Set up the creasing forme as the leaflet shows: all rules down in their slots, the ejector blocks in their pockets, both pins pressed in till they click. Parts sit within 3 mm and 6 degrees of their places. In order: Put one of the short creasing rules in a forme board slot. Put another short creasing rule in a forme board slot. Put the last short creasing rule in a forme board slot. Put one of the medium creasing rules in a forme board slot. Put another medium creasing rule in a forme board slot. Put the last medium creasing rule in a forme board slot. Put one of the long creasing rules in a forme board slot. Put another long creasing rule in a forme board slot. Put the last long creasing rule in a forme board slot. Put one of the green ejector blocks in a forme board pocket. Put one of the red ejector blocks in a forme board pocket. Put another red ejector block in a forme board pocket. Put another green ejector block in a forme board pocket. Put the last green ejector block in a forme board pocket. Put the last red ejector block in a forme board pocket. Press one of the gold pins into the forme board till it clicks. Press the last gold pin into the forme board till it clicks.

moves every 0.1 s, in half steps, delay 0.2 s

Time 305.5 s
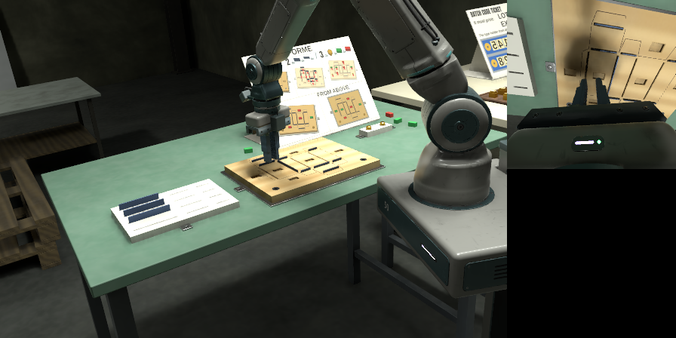C522 R497610542499600501569500572016e542492495

R426494453500462500500
R429494453500464500500
R426496453499464501500
R428498454499462501500
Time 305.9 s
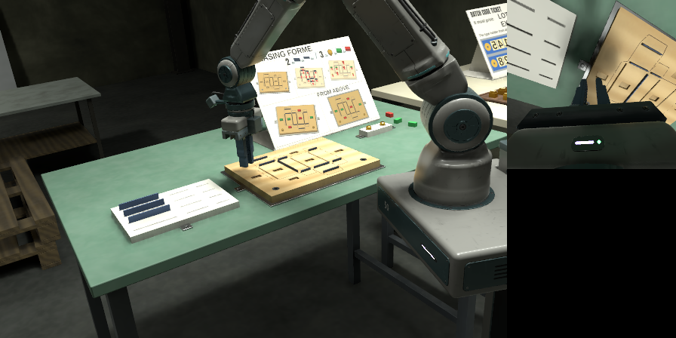C522 R481608533500600501546500589016e537495492

R428498454500462500500
R426498453500462500500
R426500453500462500500
R428502454500464500500
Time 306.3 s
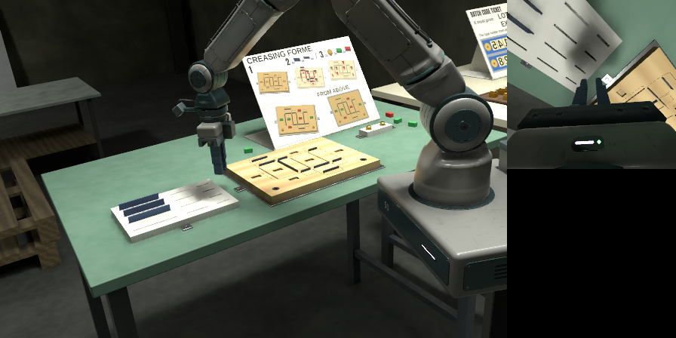C522 R465607523500600500520500598016e530500490

R428504454500464500500
R428506452499462501500
R428508452499462501500
R428508454500462500500
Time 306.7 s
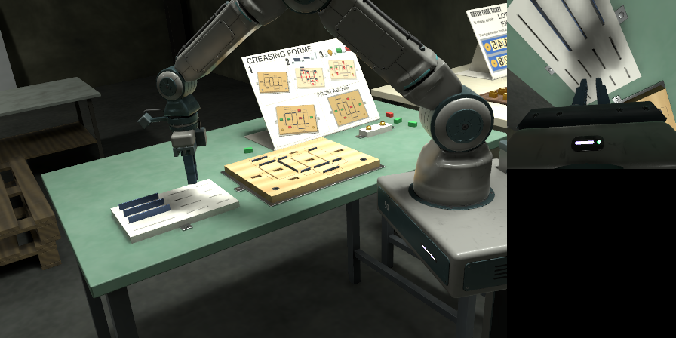C522 R450608513500600500492500600016e522507488

R428512454500462500500
R431516457499464501500e457554487
R444524467500466503500
R459530473501468501500
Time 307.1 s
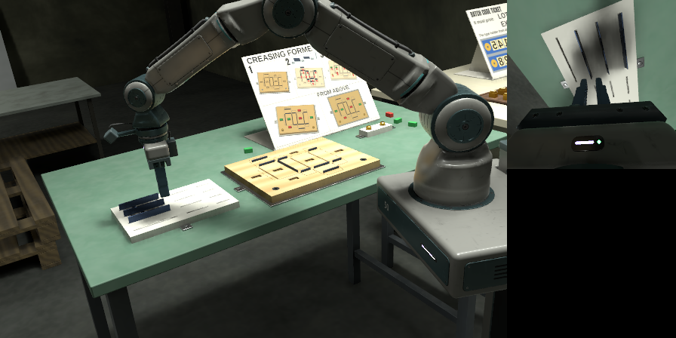C522 R434610503500600500465500594016e513518487

R480534487500480500500
R493532496
R500522503
hold
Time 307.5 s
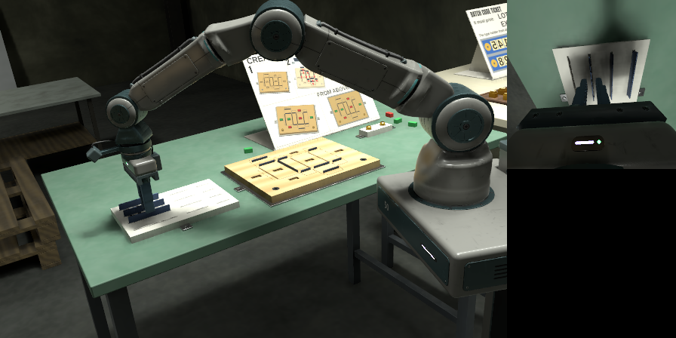C522 R429617500500600500451500587015e508525486

R501502499
hold
R500500500
hold
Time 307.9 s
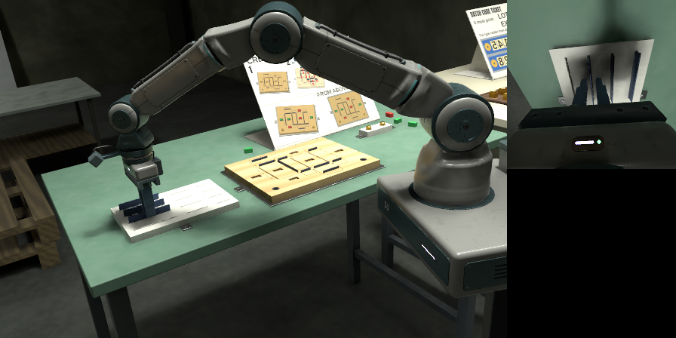C522 R429618500500600500451500587015e508525486

hold
hold
R500500500500500500484
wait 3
R500490500
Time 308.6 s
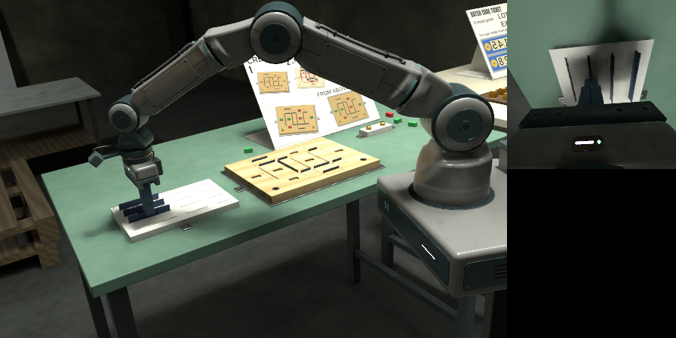C522 R429618500500600500451500587001e508525486

R500474500
R504462501500504500500
R510456507500510500500
R525460515500520500500
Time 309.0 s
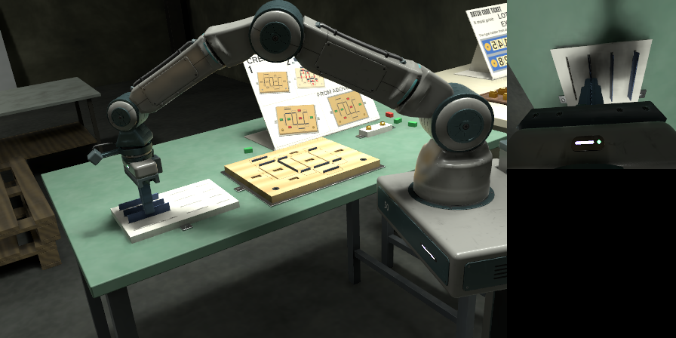C522 R429615500500600500451500587001e509523486

R542470528500530500500
R556480536500536500500
R559486539500536500500
R561488538500536500500
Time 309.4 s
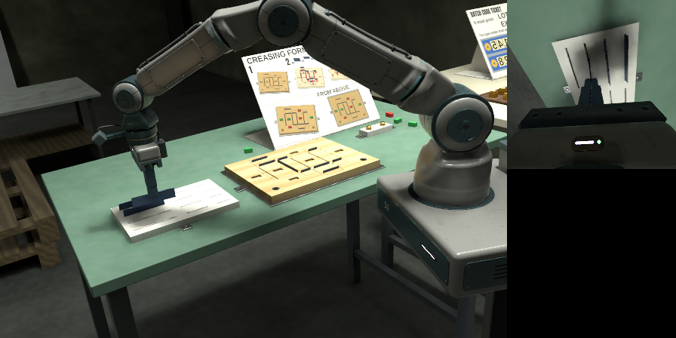C522 R435608504500600500467500594001e516514486

R561492538500536500500
R561494540500536500500
R561496540501538499500
R559496539501538499500
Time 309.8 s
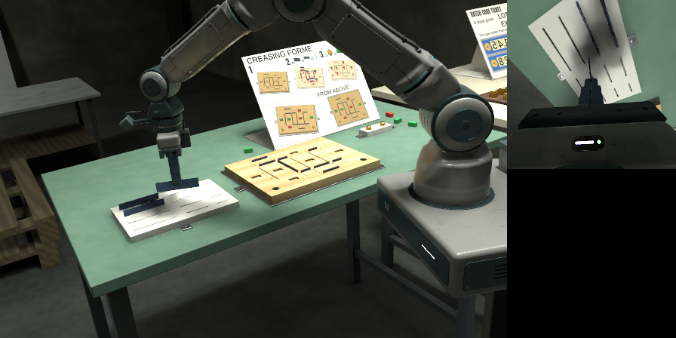C522 R448606512499600500493500600001e523505488

R561496538500536500500
R562498539500536500500
R561500540500536500500
R559500539500536500500
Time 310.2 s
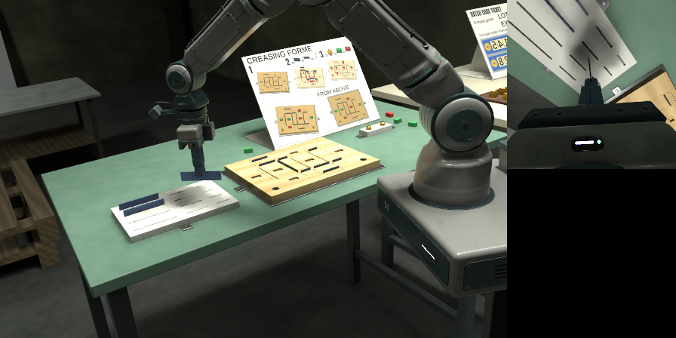C522 R462605520499600500521500598001e530499489

R559500539500536500500
R559502539500536500500
R561506538500536497500
R561506540501536499500
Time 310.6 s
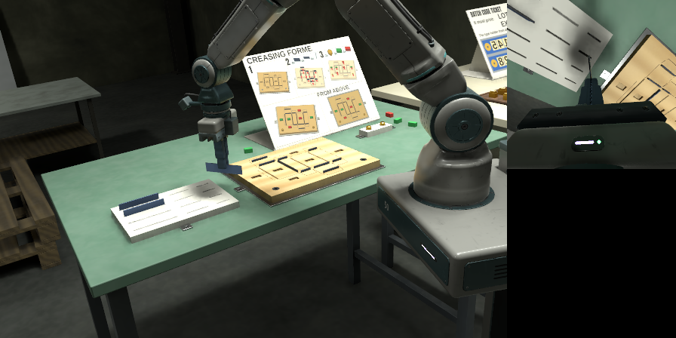C522 R474605529499600500547500589001e536495490

R559508539500538500500
R559510539500538500500
R559514539500536500500
R551518534500536500500
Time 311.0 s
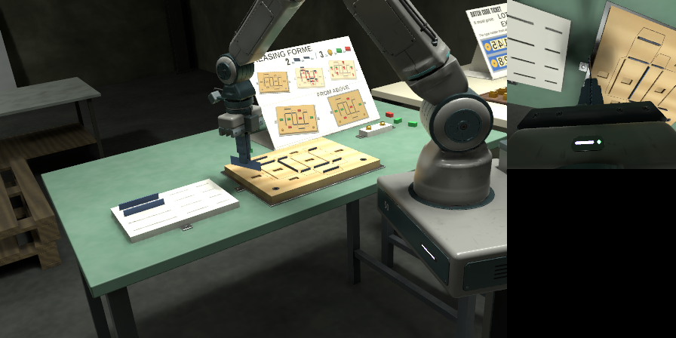C522 R487607537499600501569500572001e539493492

R538522524500536500500
R520522513501528499500
R509514505
hold
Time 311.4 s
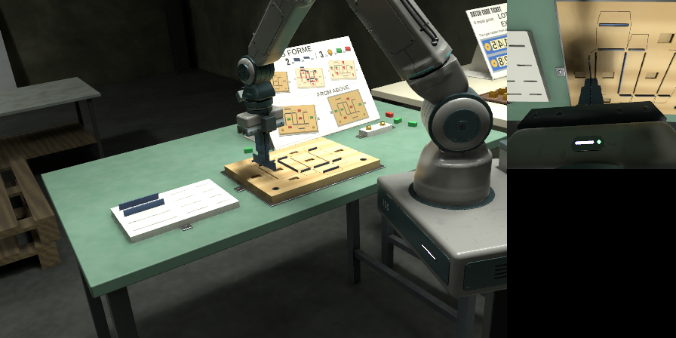C522 R497611543499600501585501552001e539493494

R500500500
R500500500
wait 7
R500506500499502501500
R499512501
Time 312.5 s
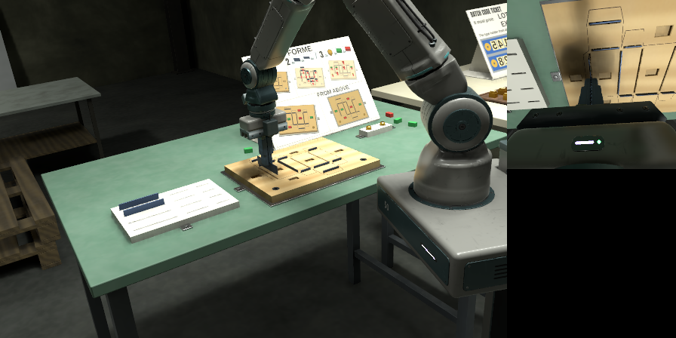C522 R498613543500600501587500550001e539494494

R500516503
R500516500
R501516499
R500516500
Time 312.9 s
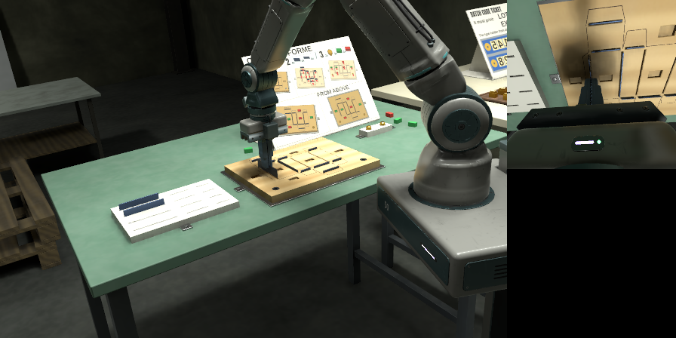C522 R497616544499600501587501549001e537495496

R500512500
R500508500500500500515
hold
hold
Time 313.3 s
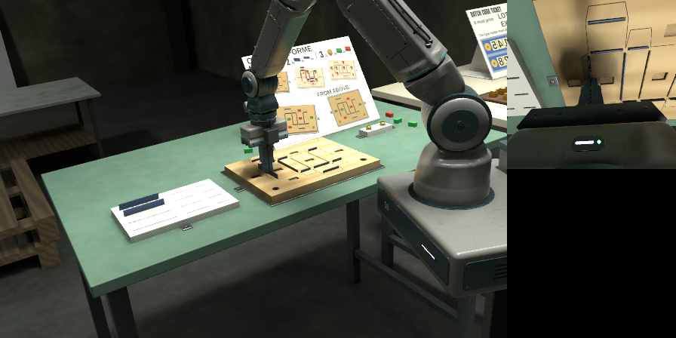C522 R497618544499600501587501549016e536496496

hold
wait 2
R496484499500494500500
R488468495500488500500
R471462484500478500500
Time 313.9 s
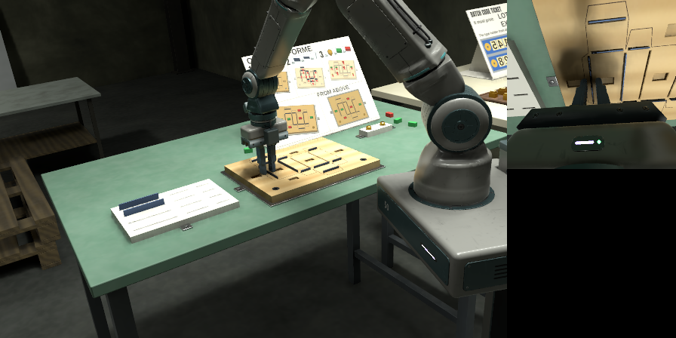C522 R497617544499600501586500550015e536496496

R454468476500468500500
R440478471500462500500
R438484470500462500500
R437488468500462500500
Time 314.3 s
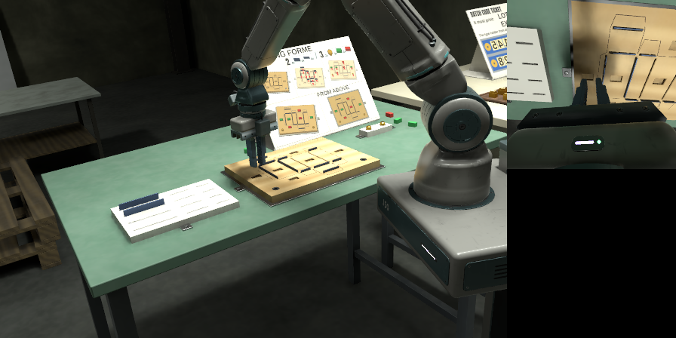C522 R488610539499600501574500567016e537495494

R437490468500462500500e477516487
R437492468500462500500
R435494470500462500500
R435496470500464500500
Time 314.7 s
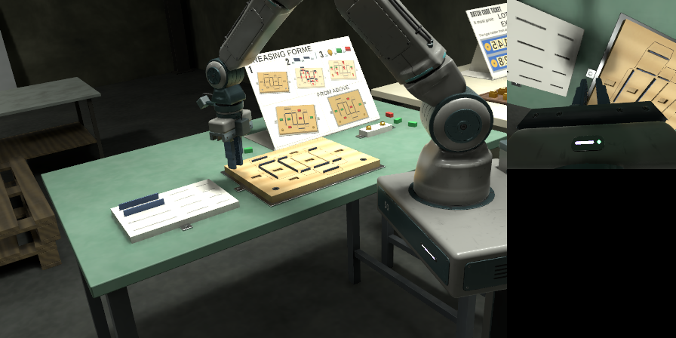C522 R475608533499600500552500585016e533498491

R435498467500464500500
R435498467499462501500
R435498470499462501500
R435500470500464500500
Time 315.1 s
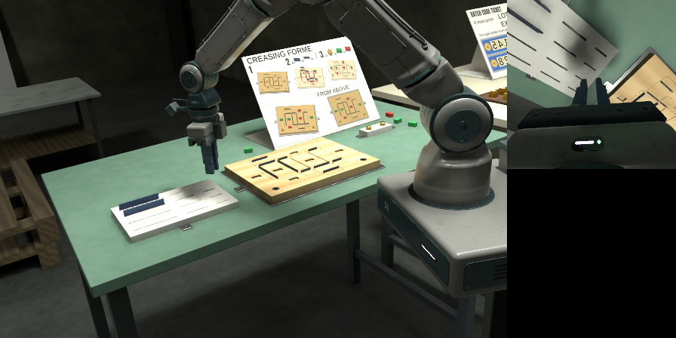C522 R461607526499600500526500596016e527503491

R434502468500462500500
R437504468500462500500
R437504471499464501500
R435506470500464503500
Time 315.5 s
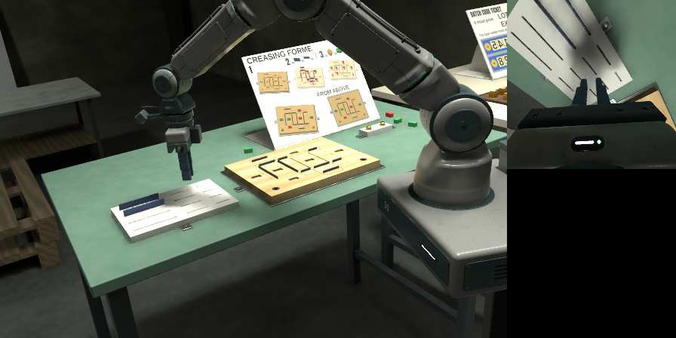C522 R447608519500600500499500600016e520510491

R434508468501462501500
R435512467500462500500
R438516470500464500500
R448524476500464500500
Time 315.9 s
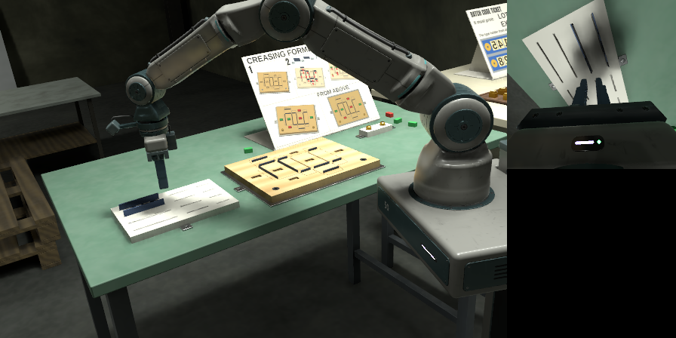C522 R433609513500600500471500596016e512520491

R461530480499468501500
R477536489499480501500
R493534496
R499522499
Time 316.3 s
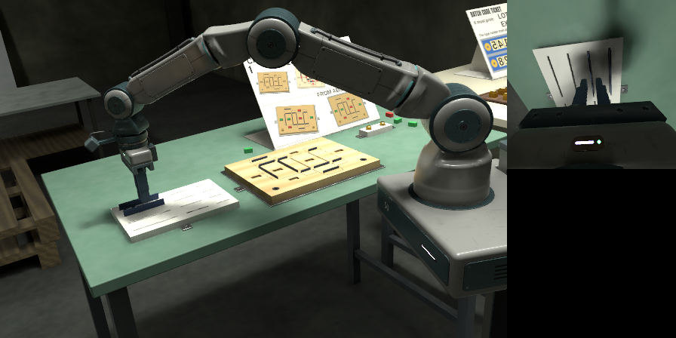C522 R424615509500600500451500587015e506530492

R500508500
hold
hold
hold
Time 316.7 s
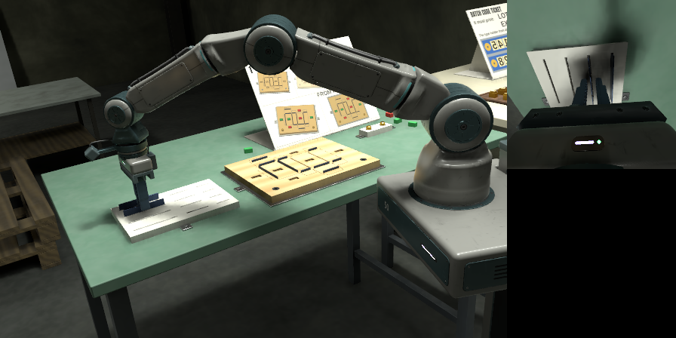C522 R424618509499600500451500587015e505531492

hold
hold
R503500500
R503502500500500500484
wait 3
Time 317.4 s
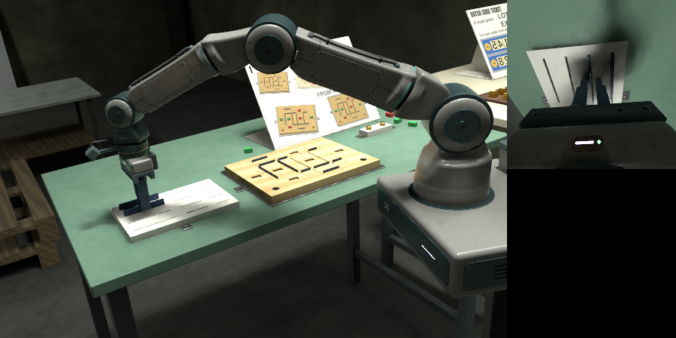C522 R424618509499600500451500587001e506531492

R500498500
R500484500
R501468501
R507458504501506501500
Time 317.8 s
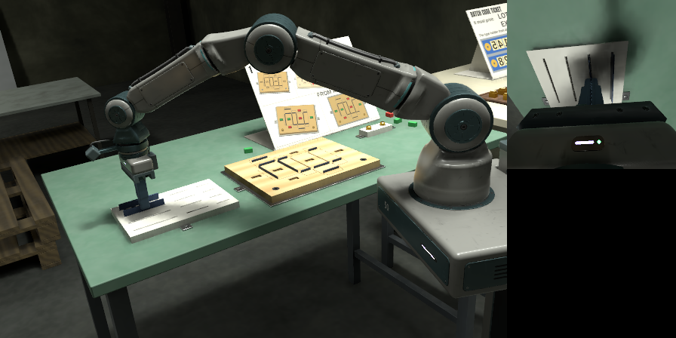C522 R424618509500600500451500587001e506530492

R514458508501514501500
R539466517500524500500
R562474530500532500500
R579480541500538500500
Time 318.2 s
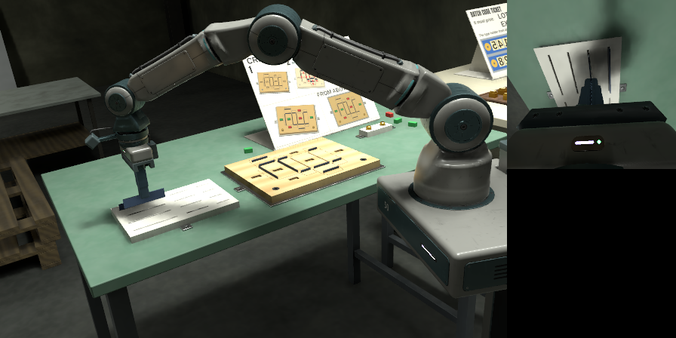C522 R427610510499600500457499590001e510523491

R584486542499538499500
R586490542499536499500
R588492544501536499500
R589492545501538499500
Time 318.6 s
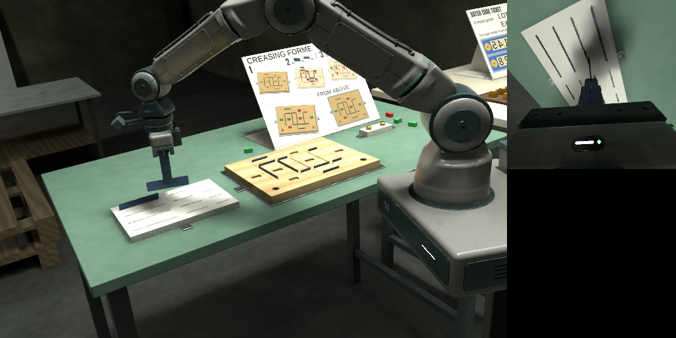C522 R443606518499600500483500599001e520509493

R588494544500536500500e542460499
R586496545500536500500e541464500
R585498544499536499500
R585500544499538499500
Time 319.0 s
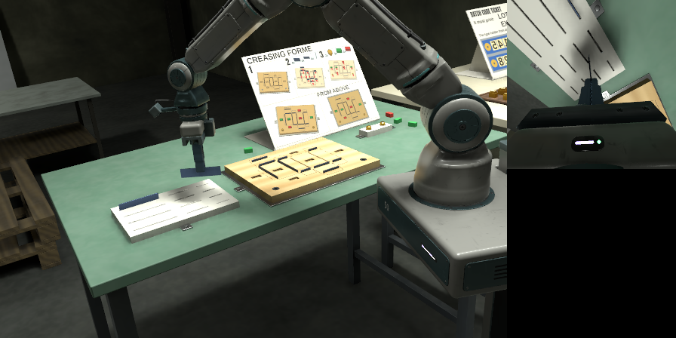C522 R462605528498600500510500599001e530500493

R588500544501538499500
R588500544501536499500
R586502545500536500500
R586504545500536500500
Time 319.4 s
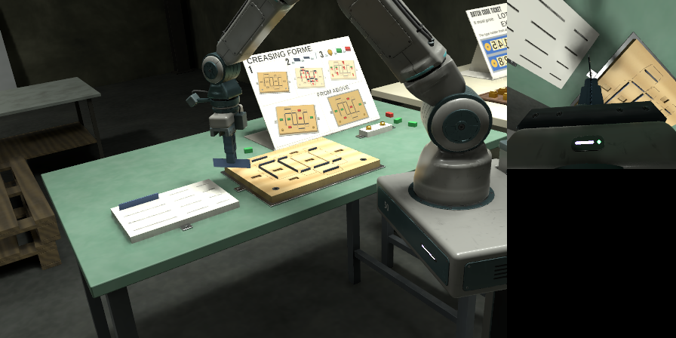C522 R481605537499600501537500593001e539494494

R585506544500536500500
R586508542501536499500
R585510544500538497500
R581512542500538500500
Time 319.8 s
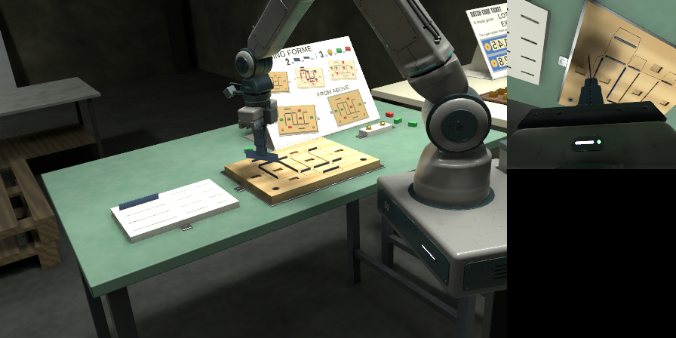C522 R499607546498600501561500580001e546490497

R576518538500536500500
R559522528500536500500
R536522517500534500500
R514516508500522500500
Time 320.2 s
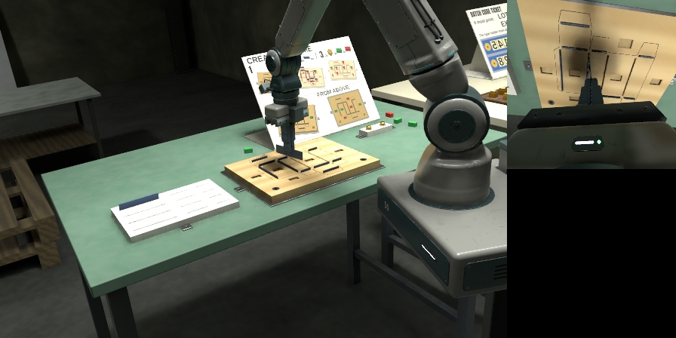C522 R516610554499600501580500560001e549489501

R506508503
hold
R500500500
hold
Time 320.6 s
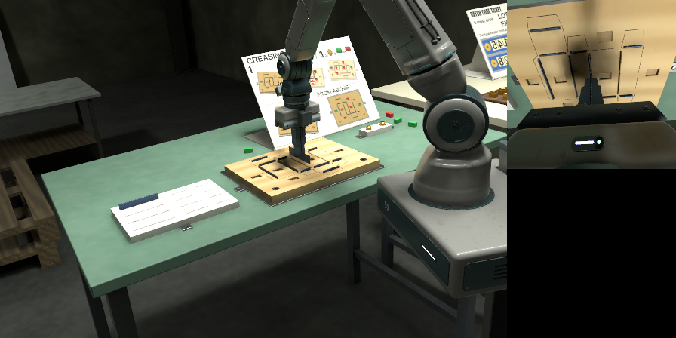C522 R520613556499600501587501549001e548490502

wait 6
R500506500
R501512499
R501516499
R501514499
R500516500
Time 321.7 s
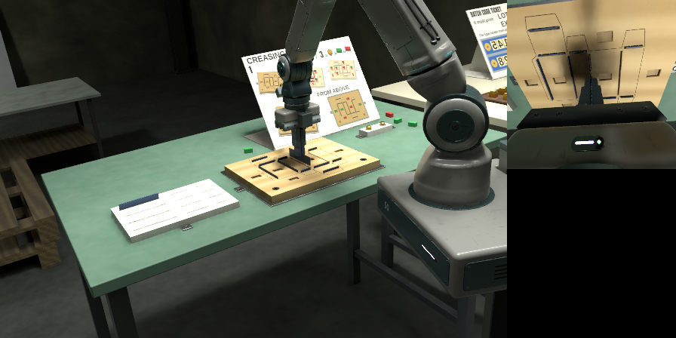C522 R520614556499600501587501549001e547491503

R500518500
R500514500
R500508500501500499515
hold
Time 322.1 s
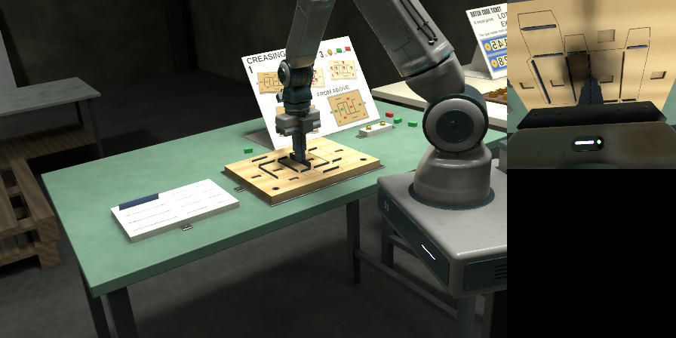C522 R520618556499600501587501549001e545492504

hold
hold
hold
hold
